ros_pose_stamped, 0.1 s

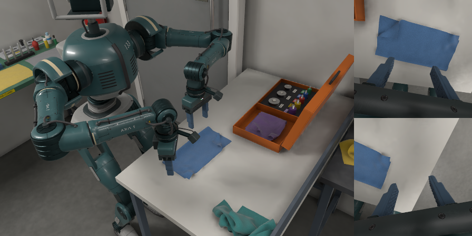R 474 -130 165, 0 1 -100, 56 -83 0, 60. L 405 100 160, 0 0 -100, -6 -100 0, 70. Base. Camera 968 -587 879, -55 56 -62, 76 64 -9
right_pose: {position: {x: 0.4736, y: -0.1298, z: 0.1652}, orientation: {x: -0.956, y: -0.292, z: -0.001, w: 0.003}}
right_gripper: {position: 0.0597}
left_pose: {position: {x: 0.4052, y: 0.1005, z: 0.1602}, orientation: {x: -1.000, y: 0.031, z: 0.000, w: 0.002}}
left_gripper: {position: 0.0703}
base: {forward: 0.0000, left: 0.0000, turn_left: 0.000}

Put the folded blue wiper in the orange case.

right_pose: {position: {x: 0.4735, y: -0.1297, z: 0.1649}, orientation: {x: -0.956, y: -0.292, z: -0.001, w: 0.003}}
left_pose: {position: {x: 0.4054, y: 0.0995, z: 0.1512}, orientation: {x: -1.000, y: 0.031, z: 0.000, w: 0.002}}
base: {forward: 0.0000, left: -0.0001, turn_left: 0.000}
